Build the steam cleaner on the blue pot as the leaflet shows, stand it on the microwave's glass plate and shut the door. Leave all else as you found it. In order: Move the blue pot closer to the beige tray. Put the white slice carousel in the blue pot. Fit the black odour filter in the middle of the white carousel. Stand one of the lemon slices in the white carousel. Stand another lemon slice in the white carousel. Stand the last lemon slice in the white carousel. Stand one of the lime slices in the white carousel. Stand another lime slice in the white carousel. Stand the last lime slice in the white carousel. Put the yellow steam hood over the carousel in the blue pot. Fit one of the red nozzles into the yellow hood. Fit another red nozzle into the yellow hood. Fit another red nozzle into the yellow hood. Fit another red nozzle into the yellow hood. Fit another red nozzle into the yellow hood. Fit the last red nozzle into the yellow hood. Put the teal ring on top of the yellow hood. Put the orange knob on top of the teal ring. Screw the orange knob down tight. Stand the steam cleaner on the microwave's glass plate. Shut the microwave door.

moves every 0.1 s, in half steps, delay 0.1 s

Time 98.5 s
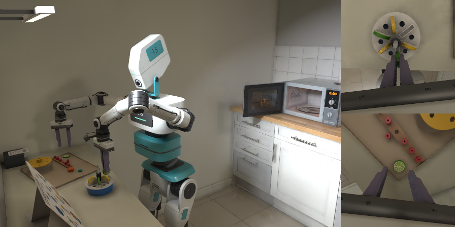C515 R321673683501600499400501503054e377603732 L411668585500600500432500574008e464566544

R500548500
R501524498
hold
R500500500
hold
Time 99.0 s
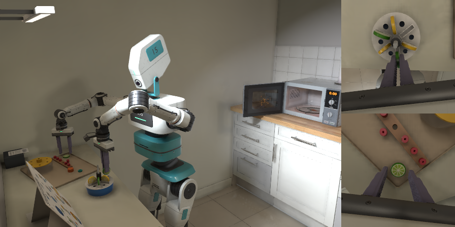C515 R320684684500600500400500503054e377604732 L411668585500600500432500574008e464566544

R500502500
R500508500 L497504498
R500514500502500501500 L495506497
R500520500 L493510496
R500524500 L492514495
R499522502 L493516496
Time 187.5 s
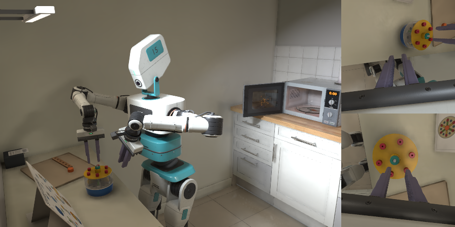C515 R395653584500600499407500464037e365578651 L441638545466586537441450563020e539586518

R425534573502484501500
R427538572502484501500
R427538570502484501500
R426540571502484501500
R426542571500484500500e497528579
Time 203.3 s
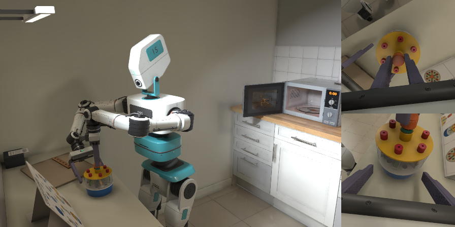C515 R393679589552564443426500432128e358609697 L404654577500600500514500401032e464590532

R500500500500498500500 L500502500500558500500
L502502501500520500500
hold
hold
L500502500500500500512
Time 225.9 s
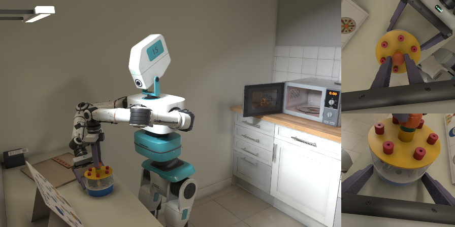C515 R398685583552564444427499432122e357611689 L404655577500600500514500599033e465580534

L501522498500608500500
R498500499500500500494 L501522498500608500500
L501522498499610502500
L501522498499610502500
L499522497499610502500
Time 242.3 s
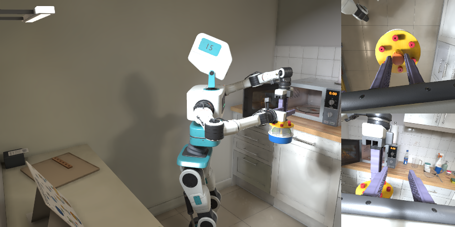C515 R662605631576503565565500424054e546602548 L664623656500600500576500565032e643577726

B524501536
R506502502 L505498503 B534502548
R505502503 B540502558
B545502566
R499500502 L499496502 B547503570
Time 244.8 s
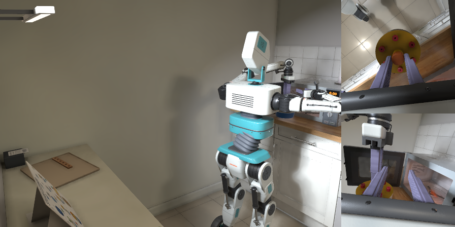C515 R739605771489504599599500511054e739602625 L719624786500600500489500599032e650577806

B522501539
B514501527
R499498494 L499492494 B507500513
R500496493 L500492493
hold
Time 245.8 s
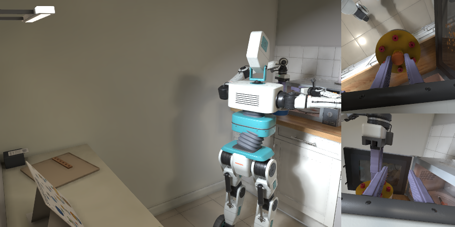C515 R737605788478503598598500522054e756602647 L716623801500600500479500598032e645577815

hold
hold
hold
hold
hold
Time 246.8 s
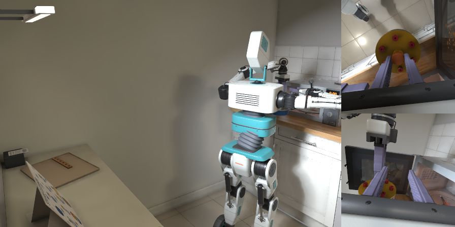C515 R733608789478503598598500522054e756603648 L716623801500600500479500598032e645577816

R441546507503502502500
R444544509
R452538519503500499500
R462534530
R476526541
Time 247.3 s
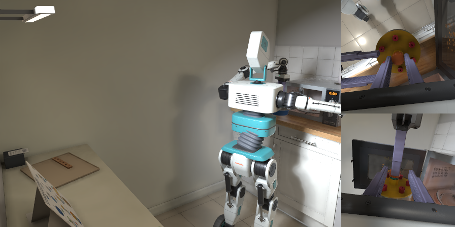C515 R718620793479500598598500521054e758614655 L716623801500600500479500598032e645577816

R484520547
R490512541
R493504533
R495500523
R497500515
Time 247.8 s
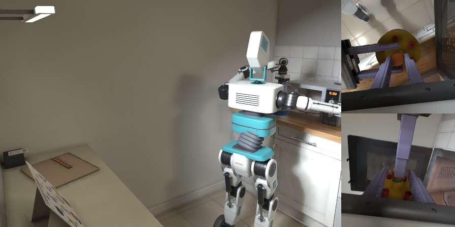C515 R715623804479500598598500521054e761618669 L716623801500600500479500598032e645577816

hold
R499500502
R498498499500500500460
R498498499500500500460
R501500498500500500460
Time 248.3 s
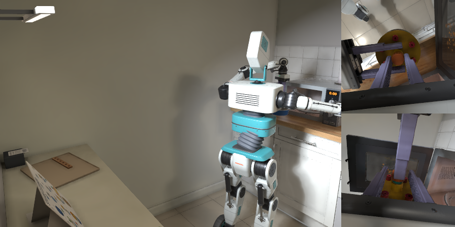C515 R714623805479500598598500521054e761618672 L716623801500600500479500598032e645577816

hold
R500500500500500500460
R498500499500500500467
hold
hold
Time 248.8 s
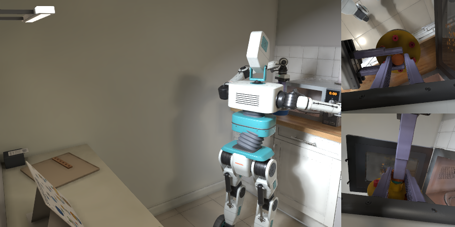C515 R715623805479500598598500521032e761618671 L716623801500600500479500598032e645577816

hold
hold
hold
hold
R497498498
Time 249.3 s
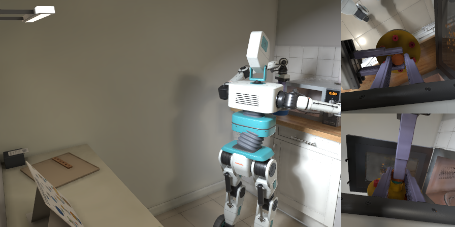C515 R715623805479500598598500521032e761618671 L716623801500600500479500598032e645577816

hold
hold
hold
L500500500500500500518
hold
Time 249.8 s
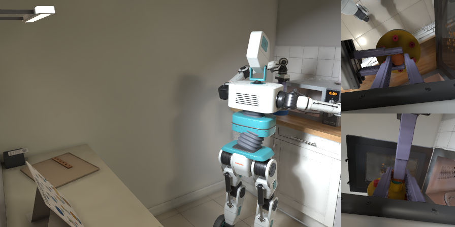C515 R715623805479500598598500521032e761618671 L716623801500600500479500598032e645577816

hold
L500498500
hold
hold
R500496500502500501500 L498492499
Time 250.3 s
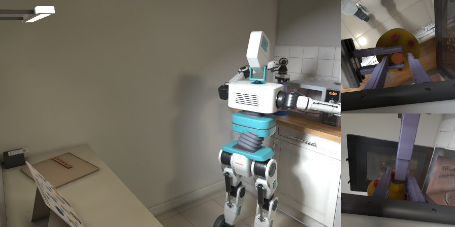C515 R714624805479501598598500521032e761618671 L716623801500600500479500598050e645577815

L498474499
R500496500 L495458504500492500500
L489446514497478501500e491464487
R509496501501504498500 L484444525494462501500e485460490
R523496505500512500500 L477448535491446503500e480464494
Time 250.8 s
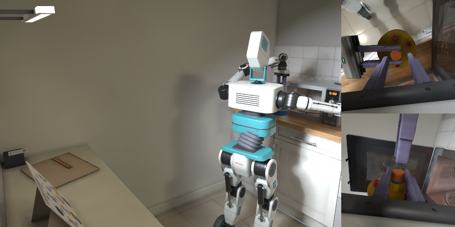C515 R715624805479500598598500521032e761618671 L714613803500600498468502595050e644572813

R545496512502522501500 L473454542489436502500e477466499
R563496517502532501500 L472456544489434502500
R575496520500538500500 L471458545489436502500
R576496518500538500500 L471464548489436502500
R576498518503538499500 L468472553491434503460
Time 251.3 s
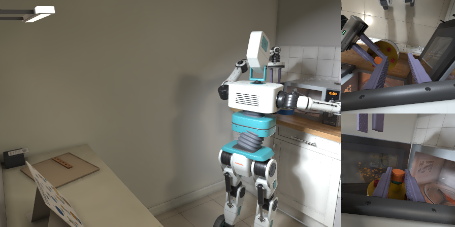C515 R731624809507501600600500493032e761617675 L707601815502599488419509558050e638564813

R576498518503538499500 L465482558490434505460
R576498523502536501500 L465490563488436504460
R575496527502534501500 L461496568489436502500
R573496530502532501500 L460498570491436503460
R569496533500530500500 L460500570491436503480
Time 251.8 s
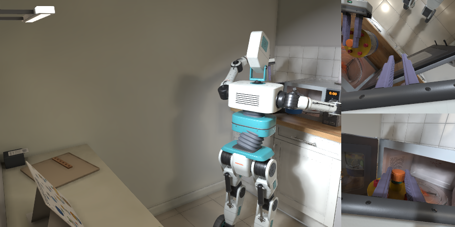C515 R752624816541500591591500459032e761620687 L697597833509598480400509498011e630564819

R568494534500528500500 L462500571489434502500
R569494537501526498500 L461500572489434502500
R566496535501524498500 L461504568491438503500
R564496534502522501500 L467512559493446503500
R560496532502518501500e485490545 L474524548493456503500
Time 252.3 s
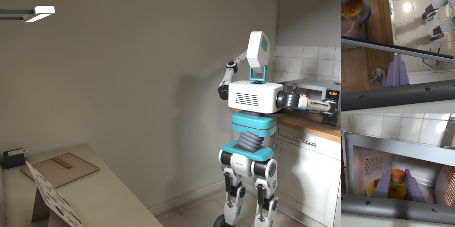C515 R771625826563500577577500437032e757622702 L687598852519596479420503440000e621567824

R558496532500514500500 L480538535494468501500
R556494531500510500500 L487554520497482501500e457520522
R553494532501510498500 L495568508500492500500e458524521
R553494532501510498500 L499566502
R555496533500508500500 L498552499
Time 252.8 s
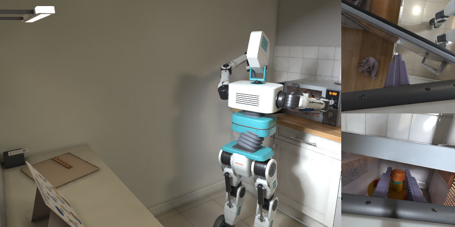C515 R788625835573500568568500427032e752620714 L683612859522595480435500424000e611572830

R553496529500508500500 L498532499
R546498525501508498500
R538500522501506498500
R531504518500504500500
R525508516498504499500
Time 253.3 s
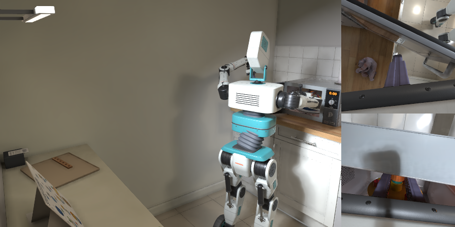C515 R801626843578500562562501422032e745619725 L683618859523595481435500424000e608576832

R520508513
R513510509500500500500
R505510503
R500508500501500498500
R500508500
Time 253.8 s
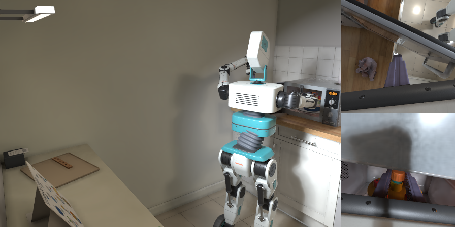C515 R805630845579500561561500421032e740620731 L683618859523595481434500424000e608576832

R500508500
hold
hold
hold
hold
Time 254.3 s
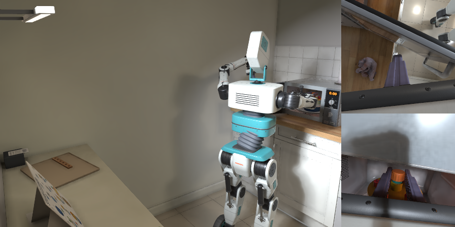C515 R805630846579499561561499421032e740620731 L683618859523595481434500424000e608576832

L502500501
hold
hold
hold
hold
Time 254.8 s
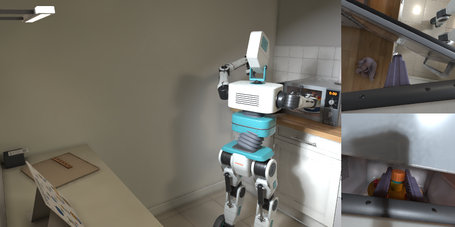C515 R805630845579499561561499421032e740620731 L683618859523595481434500424000e608576832

R498504499
R498502499
R498500499501500503523
hold
hold
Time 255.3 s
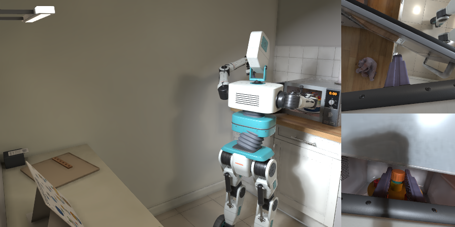C515 R805630845579500561561499421032e740620731 L683618859523595481434500424000e608576832

hold
R498500499
R487498491
R473498483
R458496473500498500500 L500500500
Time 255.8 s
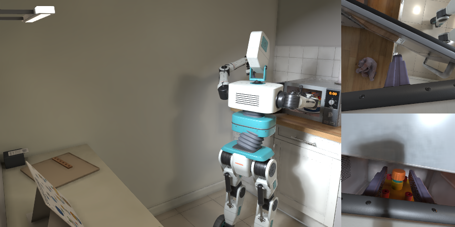C515 R802629844579500561561500421055e741620729 L683618859523595481434500424000e608576832

R443494466500496500500
R432494458500494500500e533502452
R423496453501490498500
R416496449501486498500
R412498444500482500500
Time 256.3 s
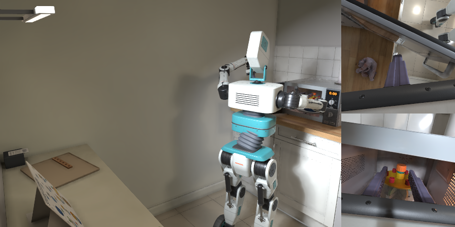C515 R784628833575500566566500425055e750622717 L683618859523595480434500424000e608575832

R413498439500480500500
R418500435500478500500
R427502429500474500500
R435506423500468500500e525488397 L501500498
R444508414501466498500 L503500488
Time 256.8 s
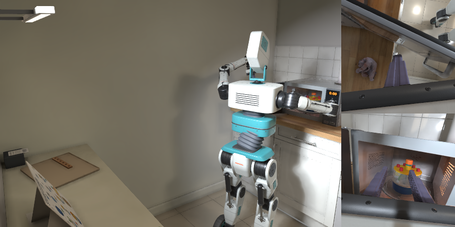C515 R762628814559500581581500441055e758624697 L683618859523595480434500424000e608576832

R451510409501464498500 L505500474
R461514406500466500500 L508500458498498499500
R473518404500472500500 L512500444496496495500
R489524405500478500500 L517502425492490490500
R504530405500484500500 L521504409490486486500
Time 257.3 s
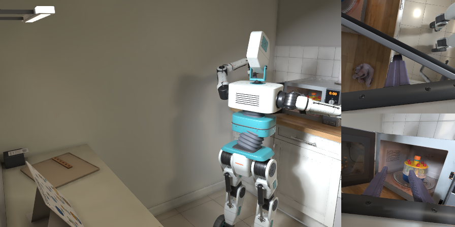C515 R752632788533500594594500467055e759619660 L685618849526594480437501423000e603576833

R519534403500490500500 L530506398487482482500
R528536404500494500500 L538506396485480479500e456508502
R530538405500496500500 L548508400485480479500e471504501
R529538407500496500500 L559506405485480479500e490504501
R524530418500496500500 L569506411486482477500e506504502
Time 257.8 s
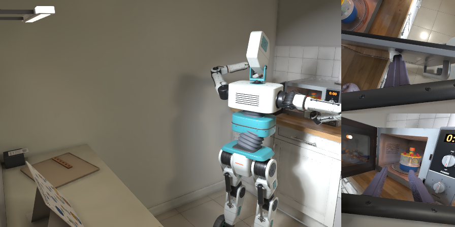C515 R758641761526500597597500474055e747608631 L696620821546585476452501412000e591578834

R519524436 L578508419488482478500e521500501
R510514466500498500500 L587508427490480479500e539494499
L593508436491480477500e551488495
R500500500 L599508445492480476500e560484491
L605506455493480474500e569480485
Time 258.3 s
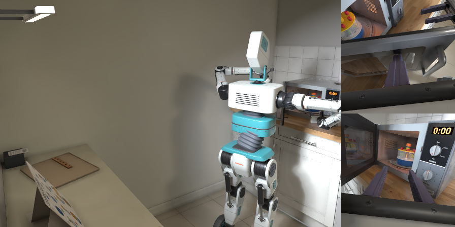C515 R761646750524500597597500476055e740602624 L719622800567571479469500405000e599576833

R500500500 L608508465495482475500e579478477
L612506477496480476500e588480471
L613506487496480476500e590496470
L610506495498482477500
L597506505499484480500
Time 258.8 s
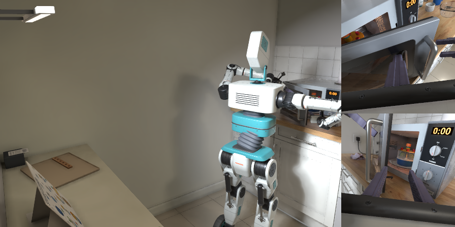C515 R761646750524500597597500476055e740601624 L749624792583554489487500401000e621572827

L582504512499486483500
L569502515500488486500
L560502517501488487500
L549502517502490489500e533536490
L540502516501492491500e525528490
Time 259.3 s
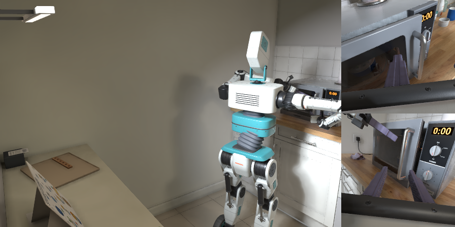C515 R761645750524500597597500476055e740602624 L769626794591542498498500400000e637584824

L530502512500494493500e520522491
L524502511500496496500
L521500509
L518500509501498498500
L516500508
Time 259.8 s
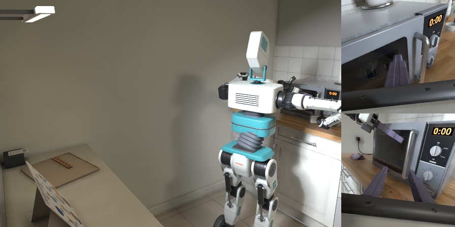C515 R761645750524500597597500476055e740602624 L775626797592538501502500400000e643589821

L513500506
L506502502501500498500
hold
hold
hold
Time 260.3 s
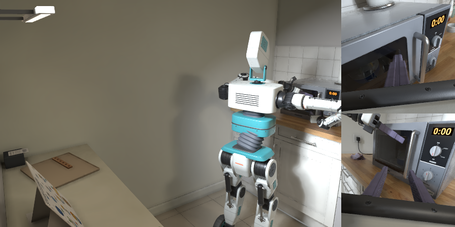C515 R761645750524500597597500476055e740602624 L776626798593537502502500400000e644590821

hold
hold
R504502500
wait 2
R502502501
hold
L504500500500500500540
L494498494500500500540
L479494484500500500540
